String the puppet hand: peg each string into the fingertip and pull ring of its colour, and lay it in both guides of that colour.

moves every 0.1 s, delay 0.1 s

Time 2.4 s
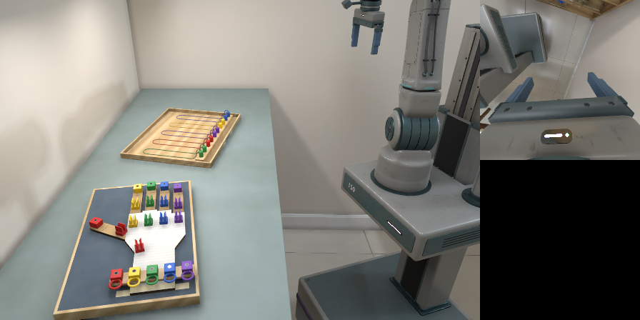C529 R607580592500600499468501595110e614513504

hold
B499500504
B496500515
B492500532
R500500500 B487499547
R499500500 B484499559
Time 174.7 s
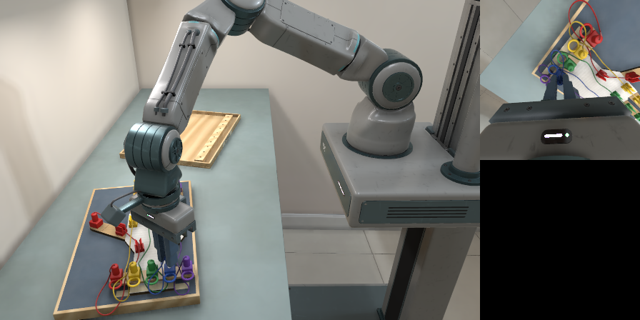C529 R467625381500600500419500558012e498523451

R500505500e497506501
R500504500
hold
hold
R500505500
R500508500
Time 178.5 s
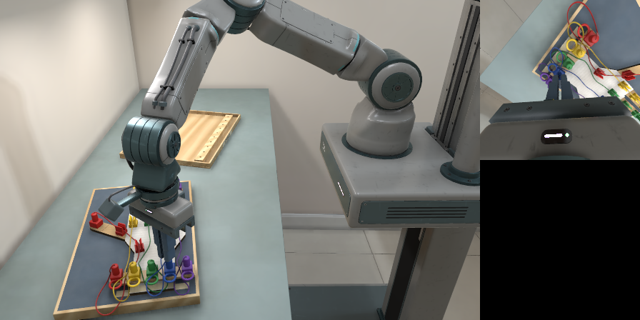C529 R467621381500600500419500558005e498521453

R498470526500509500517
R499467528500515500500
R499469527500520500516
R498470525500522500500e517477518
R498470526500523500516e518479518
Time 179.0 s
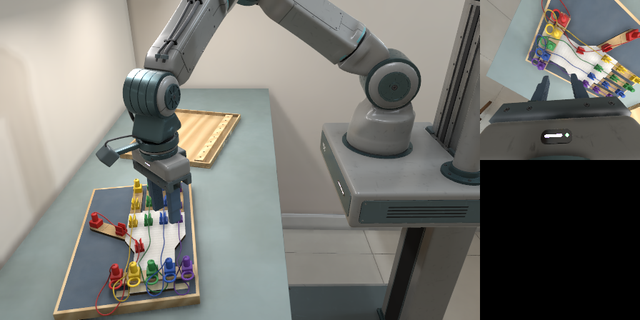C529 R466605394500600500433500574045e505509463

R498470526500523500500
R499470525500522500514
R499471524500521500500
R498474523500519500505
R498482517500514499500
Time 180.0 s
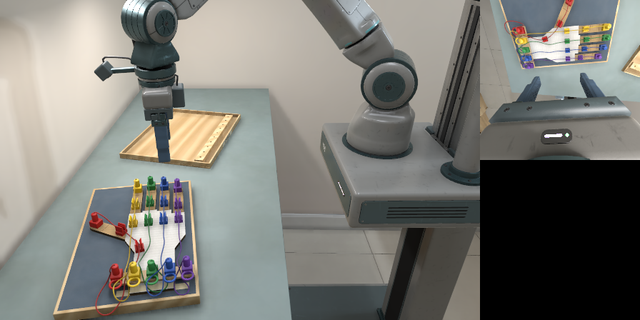C529 R464583413500600500483500599080e520493473

R500500500
hold
hold
hold
hold
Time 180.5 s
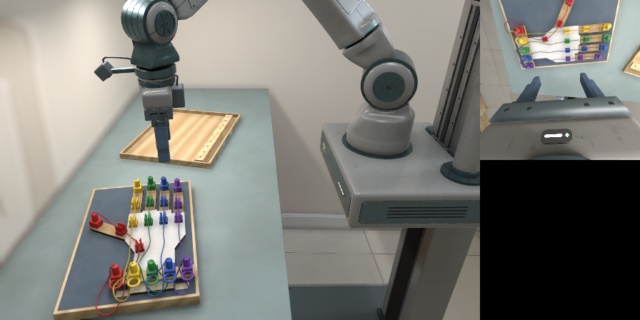C529 R464583413500600500483500599080e520493473

hold
hold
hold
hold
hold
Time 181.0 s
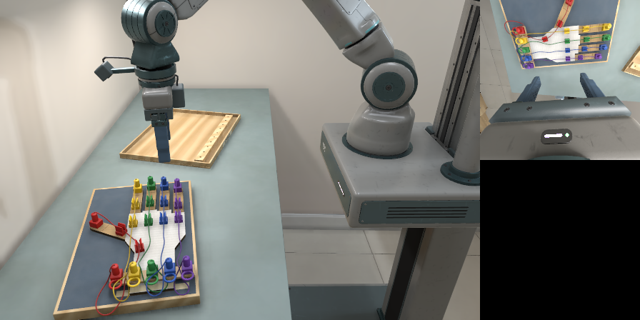C529 R464583413500600500483500599080e520493473

hold
hold
hold
hold
hold
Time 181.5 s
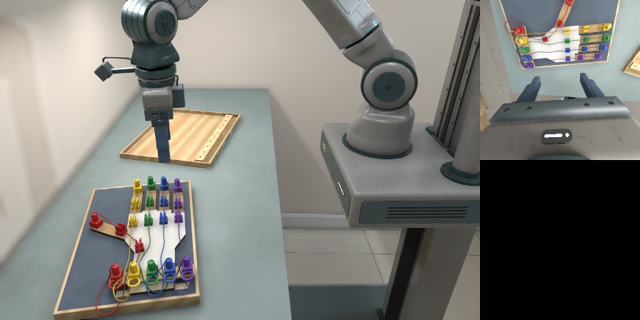C529 R464583413500600500483500599080e520493473

done
